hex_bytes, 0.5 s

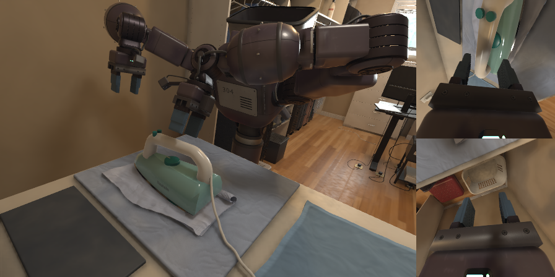R -241 172 694, -13 99 -11, -72 -16 -68, 50. L -37 216 514, -25 90 -36, 53 44 72, 54. Camera 395, 4 42 91, 100 -10 0

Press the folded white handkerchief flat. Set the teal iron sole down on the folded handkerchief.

7FF80080080080080078F6498C94758008008006BF
